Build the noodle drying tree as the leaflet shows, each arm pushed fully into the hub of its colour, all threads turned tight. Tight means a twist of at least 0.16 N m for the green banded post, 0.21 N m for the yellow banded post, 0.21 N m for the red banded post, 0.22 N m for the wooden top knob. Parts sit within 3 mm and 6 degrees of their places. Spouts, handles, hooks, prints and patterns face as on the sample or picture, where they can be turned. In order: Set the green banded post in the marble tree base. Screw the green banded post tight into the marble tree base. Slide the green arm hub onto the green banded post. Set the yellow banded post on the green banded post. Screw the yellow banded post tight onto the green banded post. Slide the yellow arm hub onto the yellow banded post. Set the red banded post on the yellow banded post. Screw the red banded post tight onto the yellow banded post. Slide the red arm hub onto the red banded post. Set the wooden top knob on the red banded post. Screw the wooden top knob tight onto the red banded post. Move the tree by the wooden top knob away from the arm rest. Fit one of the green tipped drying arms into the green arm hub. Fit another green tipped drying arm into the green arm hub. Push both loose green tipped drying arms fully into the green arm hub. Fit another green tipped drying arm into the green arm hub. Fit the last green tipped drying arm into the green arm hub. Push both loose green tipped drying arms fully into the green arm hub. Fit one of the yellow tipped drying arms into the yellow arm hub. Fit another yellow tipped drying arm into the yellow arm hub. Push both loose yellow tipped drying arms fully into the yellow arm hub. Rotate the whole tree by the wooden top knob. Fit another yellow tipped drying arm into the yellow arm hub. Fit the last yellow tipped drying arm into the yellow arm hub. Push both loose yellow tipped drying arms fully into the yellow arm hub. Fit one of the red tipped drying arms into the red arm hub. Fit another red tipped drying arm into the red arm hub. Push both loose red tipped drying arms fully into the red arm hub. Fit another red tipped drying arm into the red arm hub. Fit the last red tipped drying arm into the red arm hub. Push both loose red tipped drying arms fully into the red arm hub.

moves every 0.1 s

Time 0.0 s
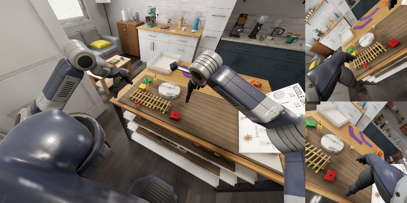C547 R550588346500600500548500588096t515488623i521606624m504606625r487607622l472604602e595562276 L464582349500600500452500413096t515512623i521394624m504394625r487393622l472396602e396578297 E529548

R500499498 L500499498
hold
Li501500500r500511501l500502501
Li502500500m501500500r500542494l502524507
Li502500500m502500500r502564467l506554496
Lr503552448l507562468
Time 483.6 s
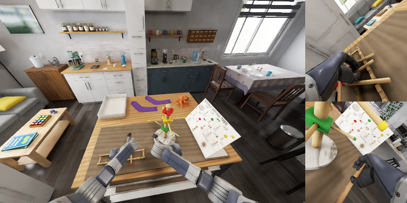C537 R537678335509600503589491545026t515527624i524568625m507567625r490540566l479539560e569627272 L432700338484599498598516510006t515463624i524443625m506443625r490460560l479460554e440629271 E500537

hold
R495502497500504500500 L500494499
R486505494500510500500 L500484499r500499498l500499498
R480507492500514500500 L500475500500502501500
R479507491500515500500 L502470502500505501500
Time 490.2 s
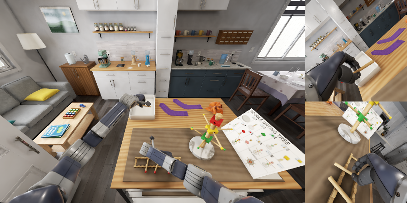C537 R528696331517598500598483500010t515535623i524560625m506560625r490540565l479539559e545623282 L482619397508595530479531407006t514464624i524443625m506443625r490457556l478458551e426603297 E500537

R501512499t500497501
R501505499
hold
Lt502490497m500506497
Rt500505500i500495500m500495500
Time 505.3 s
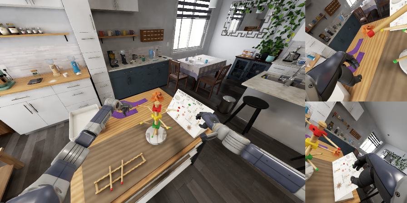C537 R573617354495584553492446584026t514527624i524567625m506567625r490540566l479539560e624585242 L447643401501600509490509401026t515474624i524433625m506433625r490460566l478461560e420603296 E500537

hold
hold
hold
L499499498 B500501501
B496507510
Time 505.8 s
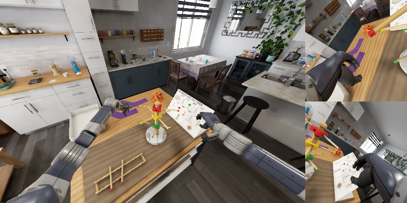C537 R573618354495585553492447584026t514527624i524567625m506567625r490540566l479539560e624584240 L446643400500600509490509401026t515474624i524433625m506433625r490460566l478461560e420603295 E500537

R499499498 B489518527
R495498497500500500500 B481530544
L490499495501500499500 B476538556
R489495495 B473542560
L496499497 B474540558
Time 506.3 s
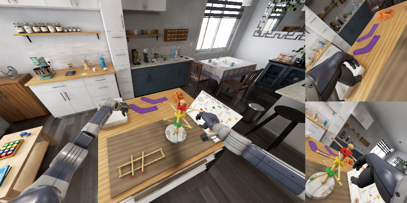C537 R572617353495585553492447584026t514527624i524567625m506567625r490540566l479539560e629584239 L446643400501600509490509401026t515474624i524433625m506433625r490460566l478461560e424603297 E500537

B479533549
B486523535
B493511517
B497507511
B497515521
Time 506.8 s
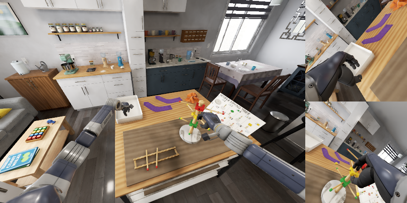C536 R574618355495585553493447584026t514527624i524567625m506567625r490540566l479539560e624583240 L447643401500600509490509401026t515474624i524433625m506433625r490460566l478461560e421603297 E500537

B493530539
B488542554
B486549561
B486549561
B488542554
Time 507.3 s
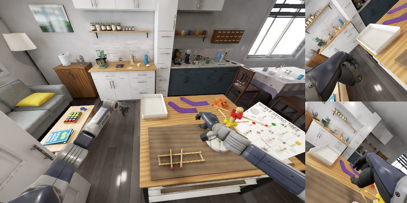C537 R573616353495585553491447584026t515527624i524567625m506567625r490540566l479539560e631584238 L447643400502600509490509401026t515474624i524433625m506433625r490460566l478461560e427603296 E500537

B491531541
B495517523
hold
hold
hold
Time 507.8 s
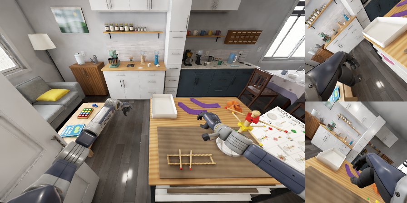C537 R574618354495585553493447584026t514527624i524567625m506567625r490540566l479539560e623583241 L447643401500600509490509401026t515474624i524433625m506433625r490460566l479461560e419603296 E500537

hold
hold
hold
hold
hold
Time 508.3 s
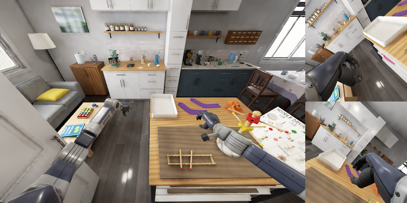C537 R573617354495585553492447584026t514527624i524567625m506567625r490540566l479539560e626584241 L447643400501600509490509401026t515474624i524433625m506433625r490460566l478461560e421603295 E500537

hold
hold
R502509497499507500500
R502519494497514500500
R502528491495521501500t501505499i500498500m500497499r500500499l500500499
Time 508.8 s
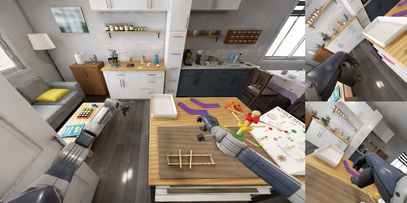C537 R574622353500586551501449586026t514527624i524567625m506567625r490540566l479539560e621592240 L447643400500600509490509401026t515474624i524433625m506433625r490460566l478461560e420603295 E500537

R502535490494526502500t501502500m500498500r500500501l500501500e470553509
R501540490494529502500t501503500i500499500m500498500r500501500l500500499e464551514
R500541490494531502500t500500501i500499500r500500501l501500500e460546518
R498541490494531502500t500502500i500499500m500499500e458540521
R495542490494530503500t500501500i500498500m500499500e457534523
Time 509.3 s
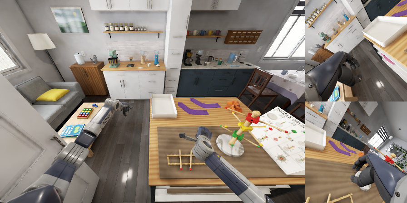C537 R576646347521592534553461575020t515530624i524564625m506564625r490540566l479539559e602618247 L447643400500600509490509401026t515474624i524433625m506433625r490460566l478461560e420603295 E500537

R491542490494531503500t500504499m500498500r500500499e455529525
R488542489494531503500t500501500r500500499e456522528
R485543489494531504500t500503500i500499500e459513531
R483544489495531505500t500500501i500499500m500499500r500500501e463506535
R479544490495531505500t500502500i500498500m500498500r500501500e466500538
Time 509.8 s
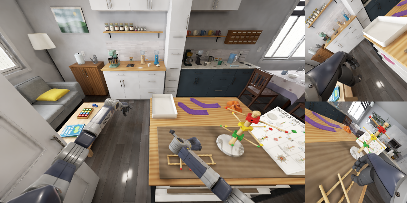C537 R570668342526596511587472539015t515533624i524563625m506563625r490540566l479539559e580628262 L447643400501600509490509401026t515474624i524433625m506433625r490460566l478461560e420603295 E500537

R475542490496531505500t499500500r500500501e465496540
R473539491496530505500m500499500e464492537
R473536491497527506500i500501500e464490533
R477529492498521505500i500499500
R484520494499515503500
